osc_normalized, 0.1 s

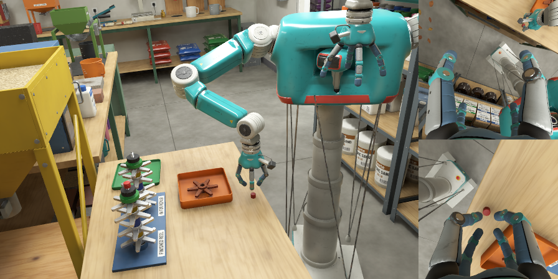R 360 -291 911, 0 -1 -100, 9 -100 1, 32, tips 0 -22 123, 23 0 123, 0 23 123, -23 0 123. L 419 -18 1305, 0 0 -100, 0 -100 0, 126, tips 0 73 123, 73 0 123, 0 -73 123, -73 0 123. Base. Camera 1358 -209 1597, -87 -19 -46, -17 98 -8

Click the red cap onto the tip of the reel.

[0.000, 0.000, 0.000, 0.000, 0.000, 0.000, 0.50, 0.000, 0.000, 0.000, 0.000, 0.000, 0.000, 0.000, 0.000, 0.000, 0.000, 0.000, 0.000, 0.000, 0.000, 0.000, 0.000, 0.000, 0.000, -1.00, 0.000, 0.000, 0.000, 0.000, 0.000, 0.000, 0.000, 0.000, 0.000, 0.000, 0.000, 0.000, 0.000, 0.000, 0.000]
